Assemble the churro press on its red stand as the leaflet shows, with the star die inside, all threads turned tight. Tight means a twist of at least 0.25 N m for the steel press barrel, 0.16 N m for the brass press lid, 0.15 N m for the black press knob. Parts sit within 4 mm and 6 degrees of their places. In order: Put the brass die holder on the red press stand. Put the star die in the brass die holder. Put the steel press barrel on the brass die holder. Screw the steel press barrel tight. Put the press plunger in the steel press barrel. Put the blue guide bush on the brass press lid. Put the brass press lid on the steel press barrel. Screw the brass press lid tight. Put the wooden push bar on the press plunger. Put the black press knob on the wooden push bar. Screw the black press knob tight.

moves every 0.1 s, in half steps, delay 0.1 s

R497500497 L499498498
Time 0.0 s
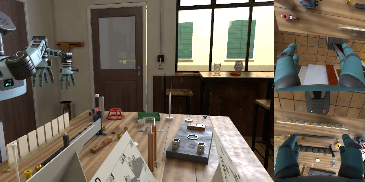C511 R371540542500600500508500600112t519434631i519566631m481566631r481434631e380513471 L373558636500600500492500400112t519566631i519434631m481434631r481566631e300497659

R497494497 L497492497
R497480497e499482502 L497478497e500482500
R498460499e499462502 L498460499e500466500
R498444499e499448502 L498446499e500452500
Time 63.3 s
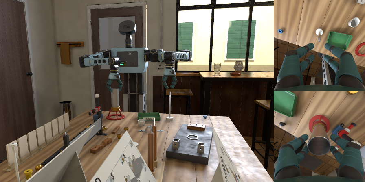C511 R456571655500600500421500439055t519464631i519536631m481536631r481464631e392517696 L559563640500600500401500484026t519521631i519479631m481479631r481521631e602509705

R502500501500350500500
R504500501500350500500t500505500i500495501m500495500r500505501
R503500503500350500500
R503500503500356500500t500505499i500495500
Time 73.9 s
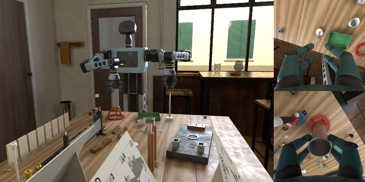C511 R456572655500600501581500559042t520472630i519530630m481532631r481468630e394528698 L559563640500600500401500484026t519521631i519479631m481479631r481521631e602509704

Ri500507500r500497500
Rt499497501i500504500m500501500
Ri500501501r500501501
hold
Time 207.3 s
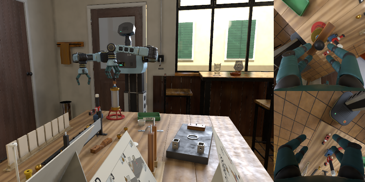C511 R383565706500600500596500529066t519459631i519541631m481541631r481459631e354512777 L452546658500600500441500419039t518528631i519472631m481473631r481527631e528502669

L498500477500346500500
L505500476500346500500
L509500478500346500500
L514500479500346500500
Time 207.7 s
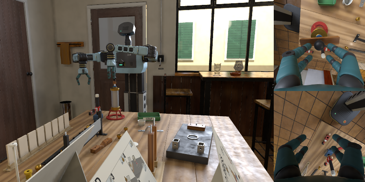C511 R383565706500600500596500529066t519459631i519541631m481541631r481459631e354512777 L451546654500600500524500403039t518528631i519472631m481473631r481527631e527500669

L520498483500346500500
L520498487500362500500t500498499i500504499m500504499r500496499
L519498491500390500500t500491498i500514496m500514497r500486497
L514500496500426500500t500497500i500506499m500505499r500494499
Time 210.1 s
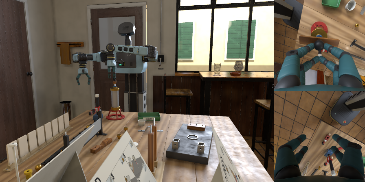C511 R383565706500600500596500529066t519459631i519541631m481541631r481459631e354512777 L451546656501600500496500400019t519517630i519481631m481495626r481505626e527501669

L516506523499652502500t500479491i500533483m500517490r500483490
L521506521499652502500
L524508517502652501500i500532483
L528510512502652501500
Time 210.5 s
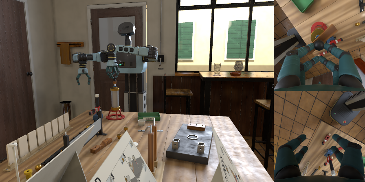C511 R383565706500600500596500529066t519459631i519541631m481541631r481459631e354512777 L453546659500600499422499438019t519517630i519481631m481495626r481505626e530502669

L527514508502652501500i500532484m500516491r500484491
L529516502500652500500
L528518496500652500500
L528520489502652499500
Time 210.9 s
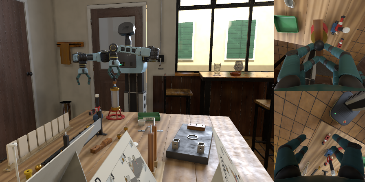C511 R383565706500600500596500529066t519459631i519541631m481541631r481459631e354512777 L457547661500600499402500519019t519517630i519481631m481495626r481505626e534504668

L525520484502652499500
L522520481503652497500
L517520478503652497500
L512520474503652497500
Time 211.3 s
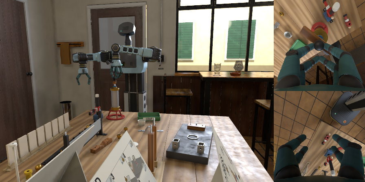C511 R383565706500600500596500529066t519459631i519541631m481541631r481459631e354512776 L460547658499600499450501587019t519517630i519481631m481495626r481505626e537505668

L506520473503652497500
L502520473501652496500
L495520476501652496500
L492520479501644496500
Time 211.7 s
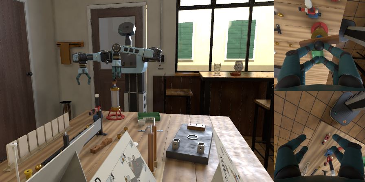C511 R384565706500600500596500529066t519459631i519541631m481541631r481459631e354512776 L461547654498600500533501594019t519517630i519481631m481495626r481505626e536506668

L492520485501604496500
L496520493499558498500
L501520498499524498500m500517490r500483490
hold
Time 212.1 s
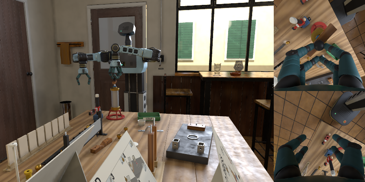C511 R383565706500600500596500529066t519459631i519541631m481541631r481459631e354512776 L459547652499600501577500564019t519517630i519481631m481495626r481505626e534506668

hold
hold
L502508501
L502498501499504498500
L501496498499516498500
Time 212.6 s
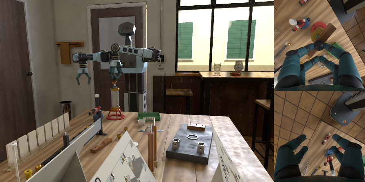C511 R383565706500600500596500529066t519459631i519541631m481541631r481459631e354512777 L459547652499600501578500562019t519517630i519481631m481495626r481505626e534506668

L499496498499530498500
L500498500498528499500
hold
hold
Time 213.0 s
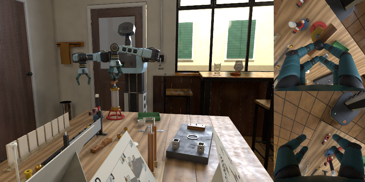C511 R383565706500600500596500529066t519459631i519541631m481541631r481459631e354512777 L459546651500600500586500552019t519517630i519481631m481495626r481505626e533505668

L504498501500502500500t500480491i500532484m500516491r500484491
hold
hold
hold
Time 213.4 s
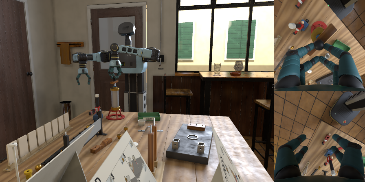C511 R383565706500600500596500529066t519459631i519541631m481541631r481459631e354512777 L459546651500600500587500550019t519517630i519481631m481494626r481505626e533505668

Lt500490496i500517494m500508496r500492496
L503496503t499500500i500501500m500500499r500500499
Lt500502500i500498500m500498500r500502500
Lt500504500i500496500m500496500r500504500
Lt500509500i500491499m500487502r500514502
Lt500510500m500484503r500516503
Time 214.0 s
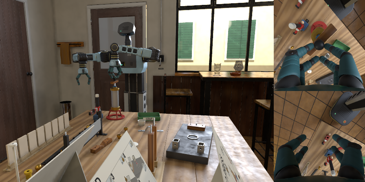C511 R383565706500600500596500529066t519459631i519541631m481541631r481459631e354512777 L459546651500600500587500550026t519520630i519478631m481491627r481508627e533505668

Lt500507501i500496500m500485504r500515504
Lt500502500m500490502r500510502
Lm500494502r500506502
Lt500499500m500496501r500504501
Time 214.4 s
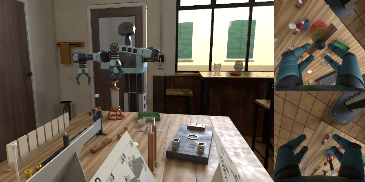C511 R383565706500600500596500529066t519459631i519541631m481541631r481459631e354512777 L459546651500600500587500550040t519529631i519472631m481476630r481524630e533505668

L504494501t500510500i500490500m500487500r500513500
L504480501m500488500r500512500
L505462504
L509442505i500495500
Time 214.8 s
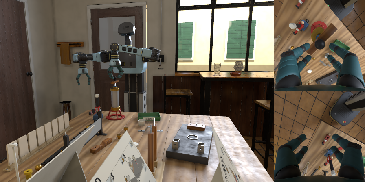C511 R383565706500600500596500529066t519459631i519541631m481541631r481459631e354512777 L459544651500600500587500550055t519536631i519465631m481465631r481535631e533504668

L530434511500494500500e515452506
L562438522500484500500e550450508
L600452535500474500500r500501500e588462511
L630468546500466500500
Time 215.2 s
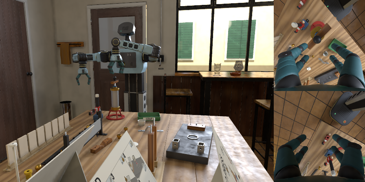C511 R383565706500600500596500529066t519459631i519541631m481541631r481459631e354512777 L464534653500600500584500554059t519538631i519462631m481463631r481537631e541497670

L642482550502460499500
L636492548502458499500
L613496541502460499500
L583500530502464499500
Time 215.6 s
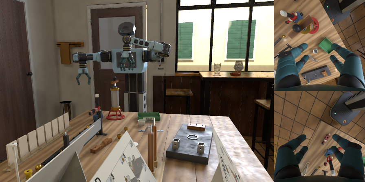C511 R384565706500600500596500529066t519459631i519541631m481541631r481459631e354512777 L486531661499600499570501571060t519538631i519462631m481462631r481538631e561498675

L552500521502474499500
hold
L513500506
hold
